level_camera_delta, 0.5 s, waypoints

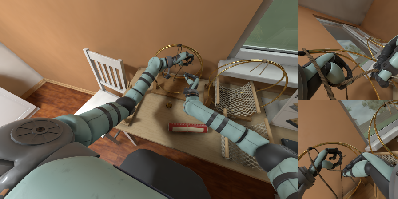R 182 415 442, -45 8 89, 87 -19 45, 0, tips 12 37 105, 17 42 105, 4 39 106. L 218 379 506, 85 51 15, -49 86 -11, 0, tips 15 -33 91, 16 -43 92, 5 -38 53. Base. Head 24 49. Camera 1353, -4 83 56, 100 5 0

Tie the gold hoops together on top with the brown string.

R499497489499499494500t502511497i499491497m500496498 L500500500500500500501t501492496i502507496m500500500 B500500500
